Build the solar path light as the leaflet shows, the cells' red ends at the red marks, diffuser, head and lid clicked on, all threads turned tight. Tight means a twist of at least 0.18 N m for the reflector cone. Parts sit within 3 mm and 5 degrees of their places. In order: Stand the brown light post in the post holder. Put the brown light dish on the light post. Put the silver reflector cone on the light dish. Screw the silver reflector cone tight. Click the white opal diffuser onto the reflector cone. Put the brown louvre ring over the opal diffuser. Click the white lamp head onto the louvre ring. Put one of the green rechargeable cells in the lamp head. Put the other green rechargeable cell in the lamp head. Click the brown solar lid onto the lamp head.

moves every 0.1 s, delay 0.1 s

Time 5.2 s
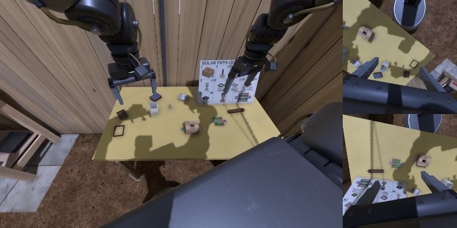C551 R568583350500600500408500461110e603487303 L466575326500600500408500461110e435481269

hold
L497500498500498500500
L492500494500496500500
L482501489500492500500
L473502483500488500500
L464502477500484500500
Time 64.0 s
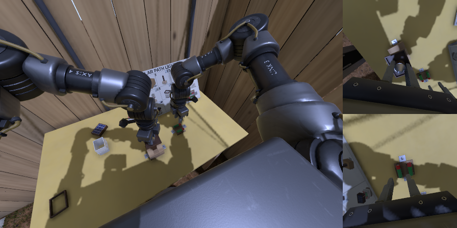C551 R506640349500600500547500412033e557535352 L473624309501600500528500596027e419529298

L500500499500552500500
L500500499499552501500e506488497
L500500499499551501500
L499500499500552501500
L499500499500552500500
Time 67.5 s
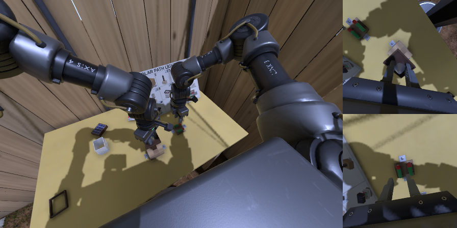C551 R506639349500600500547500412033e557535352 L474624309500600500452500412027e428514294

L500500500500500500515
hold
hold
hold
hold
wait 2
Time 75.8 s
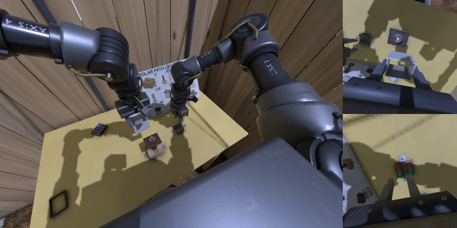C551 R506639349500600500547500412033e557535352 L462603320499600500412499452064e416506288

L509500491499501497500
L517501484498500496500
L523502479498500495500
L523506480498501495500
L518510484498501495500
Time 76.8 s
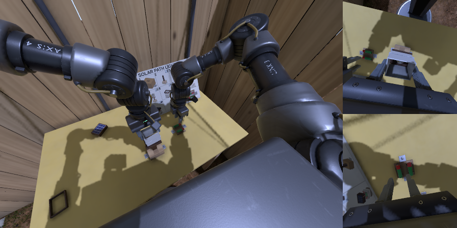C551 R506639349500600500547500412033e557535352 L474611309509600496412506453064e416513292

L500506500
L497504501
L495502501
L497501500501500502500
L501501500502500505500
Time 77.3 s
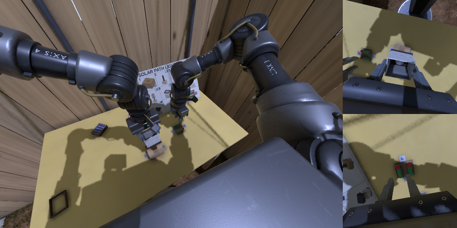C551 R506639349500600500547500412033e557535352 L473614309509600496412506453064e415515292

L503502499503500507500
L503502499503500506500
L502501499502500504500
hold
hold
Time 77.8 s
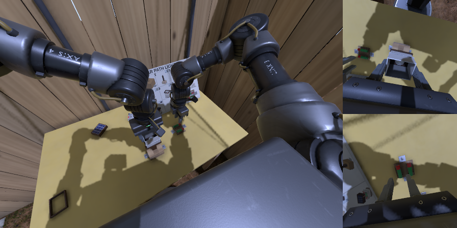C551 R506639349500600500547500412033e556535352 L473615309500600500412500453064e422513293

hold
hold
hold
L501502499
L501504499
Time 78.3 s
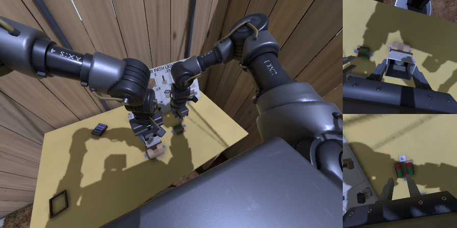C551 R506639349500600500547500412033e557535352 L474615309500600500412500453064e423513293

L501506499
L500507500
L500509500
L500511500
hold
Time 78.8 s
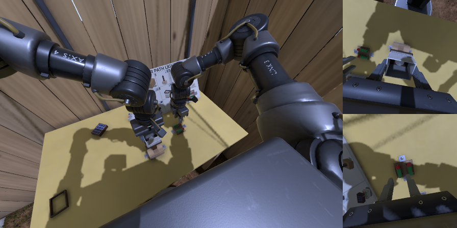C551 R506639350500600500547500412033e557535352 L474616309500600501412500453064e423514294

hold
L500508500
L500506500
L500503500
L500501500
L500500500
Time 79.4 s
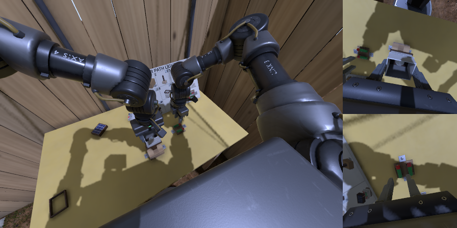C551 R506639349500600500547500412033e557535352 L474616309499600500412500453064e423514294

hold
hold
L500500499500500499516
hold
L500500500
hold
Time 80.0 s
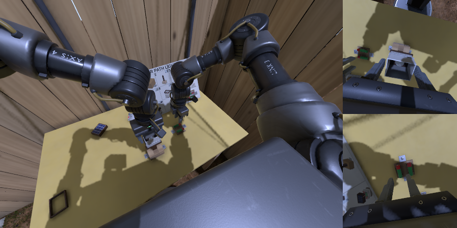C551 R506639349500600500547500412033e557535352 L474616309500600500412500453080e423514293

hold
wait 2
L500499500
L500496500
L500489500
L500480499500499500500
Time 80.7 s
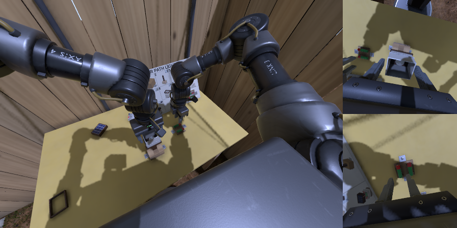C551 R506639349500600500547500412033e557535352 L474615309500600500412500453080e423514293

L499470499500497500500
L496465497500493500500
L490467494500489500500
L481477489500484500500
L471492483500481500500
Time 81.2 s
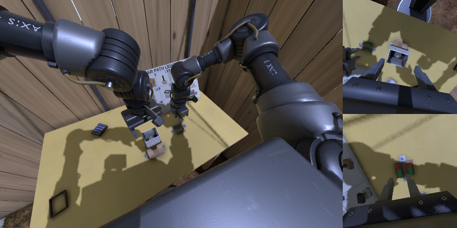C551 R506639349500600500547500412033e557535352 L471600307501600501418501442080e418504287

L461506478499478500515e464501490
L455517475499477500500e459507490
L452522473500478500500e457512490
L452524472500478500500e456515488
L451523472500478500500
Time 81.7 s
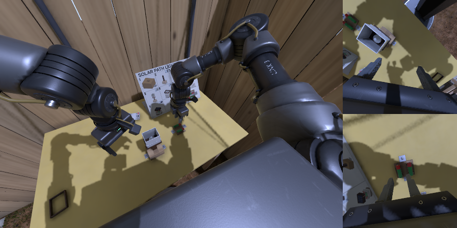C551 R506639349500600500547500412033e557535352 L450606295500600501447501415095e399505282

L451523472499478500500
L452523472499478500500
L452524472500477501500e457519477
L457521475500480501500e463517476
L467516480499485500500e474507478
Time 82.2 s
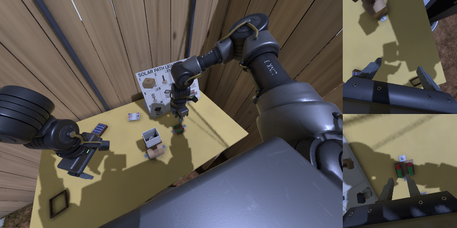C551 R506639349500600500547500412033e557535352 L425618281500600501485501401095e375515272

L475512484499489500500e496482484
L478510487500490501500e519459491
L476510487500488501500e520462493
L466514483500484500500e485496479
L456520476500480500500e450530461
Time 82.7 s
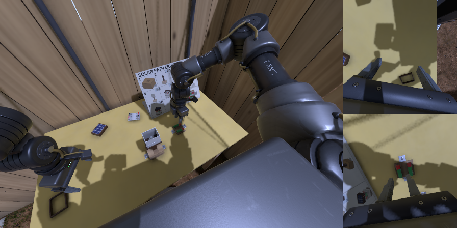C551 R506639349500600500547500412033e556535352 L410624273500600500507500400095e373506264

L449525470500478500500e437548445
L449525470500478500500e441553434
L453523472500478500500e451554427
L458520475500480501500e464550429
L467515480500484501500e479539443
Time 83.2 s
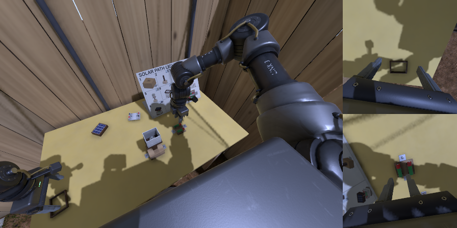C551 R507639349500600500547500412033e557535352 L386637259501600500545500411095e347528235

L475511486500489501500e489526460
L484508492500493501500e495517477
L491504496500496501500e497511486
Le499509494
L499500500
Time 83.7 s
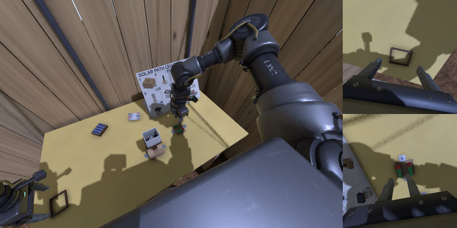C551 R506639349500600500547500412033e557535352 L376641254500600500558500419095e340542215

hold
hold
L500501500
L500505499
L501511499500499500500e499511501
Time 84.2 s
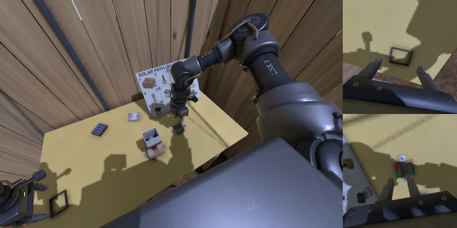C551 R506639349500600500547500412033e557535352 L376641254500600500558500419095e340543215

L501520498e498521499
L500527498e498528499
L500529499e499528499
L500525499e501522500
L500517500e500514500
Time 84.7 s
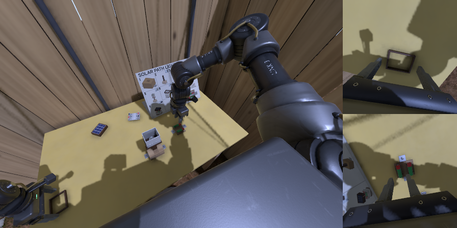C551 R506639349500600500547500412033e557535352 L376653253500600500559500419095e339553215

L501508500500500500460
L501503500500500500460
L500502500500500500460
L500501500500500500460
L500501500500500500490
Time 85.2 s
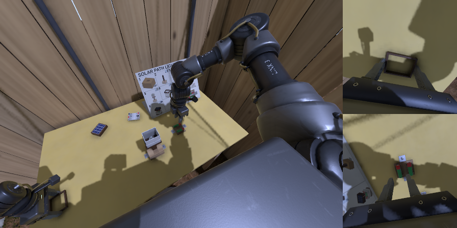C551 R506639349500600500547500412033e557535352 L376657253500600500559500419074e339557215

L500501500500500500490
L500501500500500500490
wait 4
L501496500
L502490502500501500500
L508482506500504500500
L514477511500508500500
L523472518500513500500
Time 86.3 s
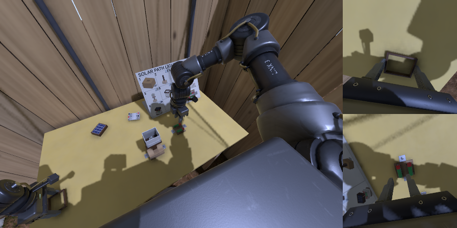C551 R506639349500600500547500412033e557535352 L377653254500600500557500418074e339555217

L530470524500517500500
L535470527499520500500
L538471529499521500500e517473558
L539471530500522500500e525466559
L538471530500522500500e529462554
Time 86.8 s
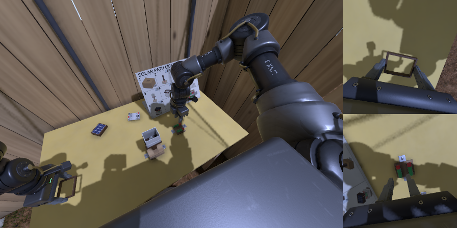C551 R506639349500600500547500412033e557535352 L393638266500600500530500405074e344545239

L538471529500521499500e532466546
L538471529500521499500
L538471529500521499500
L538471530500522500500
L538471530500522500500
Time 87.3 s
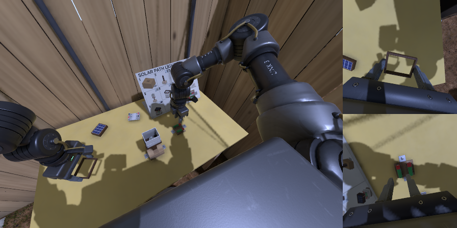C551 R506639349500600500547500412033e557535352 L413623281500600500491500400074e361529263

L538471530500522500500e536474525
L538471530500521500500e535473521
L538472529500521500500
L538472529500521500500
L537474529500521499500
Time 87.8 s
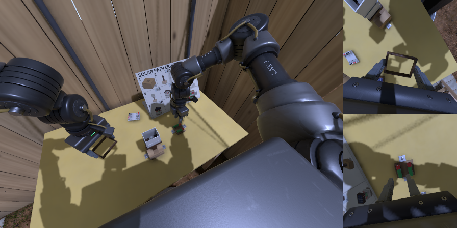C551 R506639349500600500547500412033e557535352 L433608297500600500453500412074e380515276

L538480530500521499500
L538489530501521500500
L537501529501521500500
L534510527501520500500
L528515522500516500500
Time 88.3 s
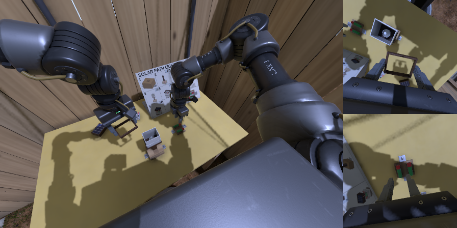C551 R506639349500600500547500412033e557535352 L452600312500600500424500436074e400511286

L520513516500511500500
L511509509501507499500
L506505505501504499500
hold
L501501500
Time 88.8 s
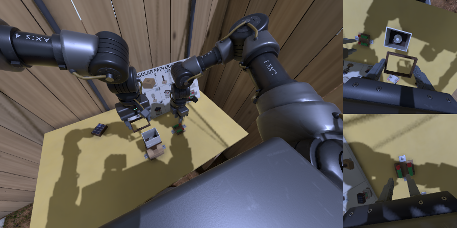C551 R506639349500600500547500412033e557535352 L462605319500600500412500452074e411515291

hold
hold
hold
hold
L503500497
L507501493499500499500e502498500
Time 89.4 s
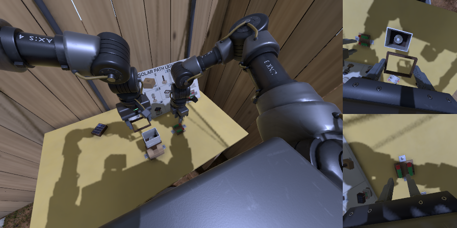C551 R506639349500600500547500412033e557535352 L463606320500600500412500452074e411515292

L514501487498501497500
L519501482498501495500
L520503481498500495500
L517504483498500495500
L512504488
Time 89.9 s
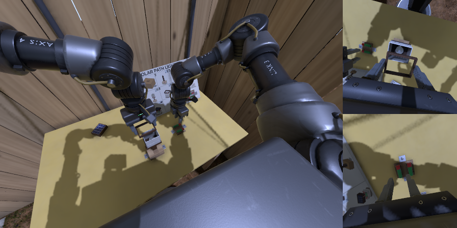C551 R506640349500600500547500412033e557535352 L470607313506600497412504452074e412516292

L507504493499500498500
L503505497
L501505499
L502503499
L504501499
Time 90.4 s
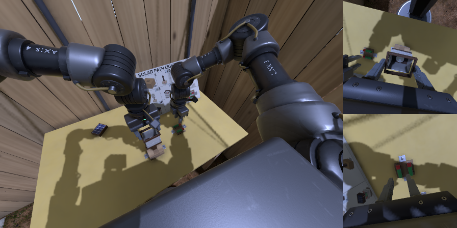C551 R506640349500600500547500412033e557535352 L473609309509599496412506452074e412519293

L504501499501500503500
L502502500503500505500
L500502500503500506500
L500502500503500506500
L500502500502500504500
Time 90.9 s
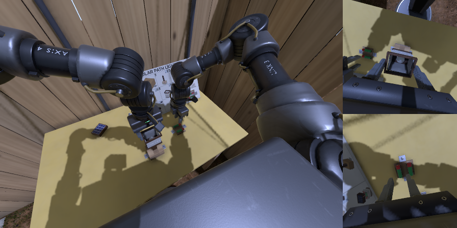C551 R506640349500600500547500412033e557535352 L474610309504600499412502452074e417518294

hold
hold
hold
L499501500
L498503500
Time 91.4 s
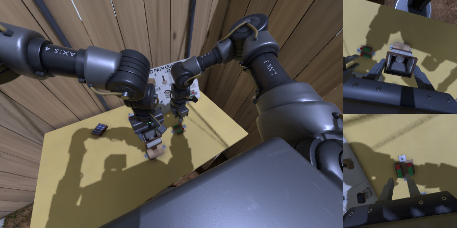C551 R506640349500600500547500412033e557535352 L475611309500600500412500452074e420517294

L498504500
L499505500
L500505499
L500505499
L500505500
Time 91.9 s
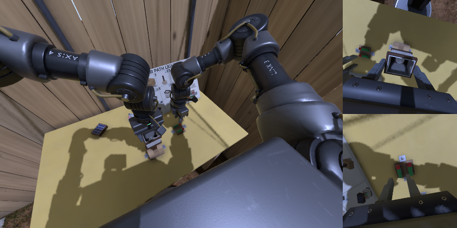C551 R506640349500600500547500412033e557535352 L474613309500600500412500452074e419519295

L500506500
L500506500
L500505500
L500505500
L500505499
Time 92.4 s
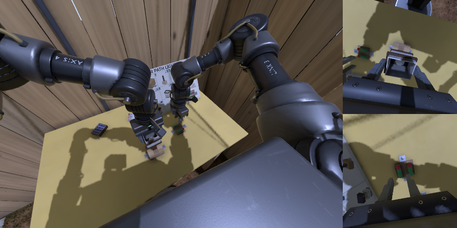C551 R506640349500600500547500412033e557535352 L474616309500600500412500452074e420521296

L500505499
L500505500
L500504500
hold
hold
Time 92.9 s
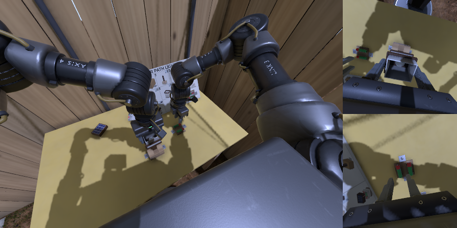C551 R506640349500600500547500412033e557535352 L474618309500600500412500452074e420522297

hold
L500500501
hold
L500500500
hold
L500500500500500500516
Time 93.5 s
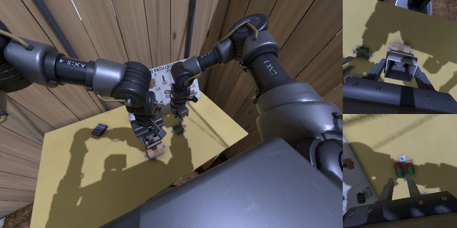C551 R506640349500600500547500412033e557535352 L474618309500600500412500452074e420522296

L500501500
L500502500
L500502500
L500501500
hold
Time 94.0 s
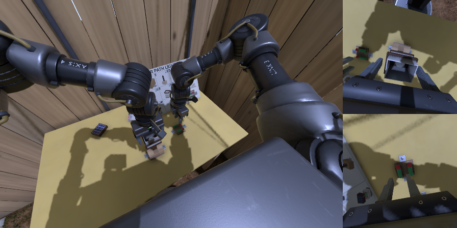C551 R506640349500600500547500412033e557535352 L474619309500600500412500452090e420523296

L500499500
L500498500
L500497500
L500493499
L500488499
L500478500500498500500
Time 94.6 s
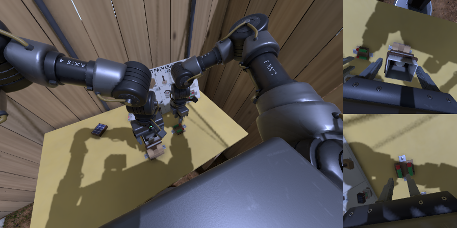C551 R506640349500600500547500412033e557535352 L474617309500600500412500452090e420522296

L500468500500496500500
L500458500501489500500
L500451500501481500500
L498452502502472500500e498466481
L495458506503465500506e500466480
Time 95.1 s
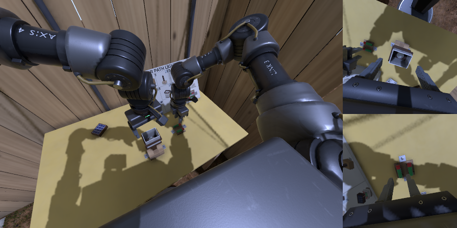C551 R506640349500600500547500412033e557535352 L474599309500600501420501439090e418510291

L490475514503460499500e497481487
L486495521503459498500
L480515529503459498500
L476528535503459498500
L474536538504459497500
